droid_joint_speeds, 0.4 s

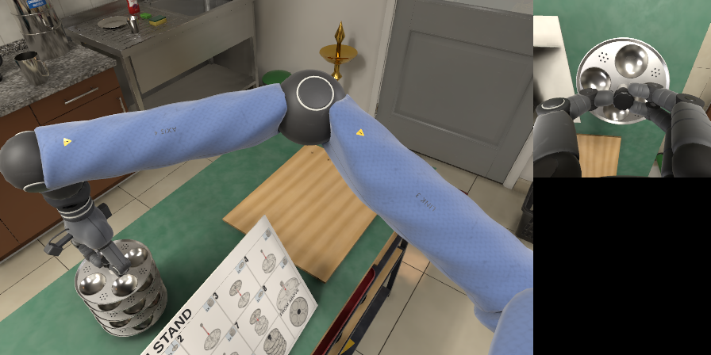R joints 119 -10 -105 67 -84 34 146, 780 271 209, 0 -1 -100, 95 31 0, 19, tips 0 -23 158, 15 18 160, -15 21 160. Torso joints 571. Base. Camera 175 240 894, 62 -40 -68, -58 -81 -4

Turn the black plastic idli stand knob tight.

[0.00, 0.00, 0.00, 0.00, 0.00, 0.01, 0.00, 0.86, 0.000, -0.036, 0.017, 0.000, 0.031, 0.014, 0.000, 0.037, 0.016, 0.000, 0.000, 0.000, 0.000]
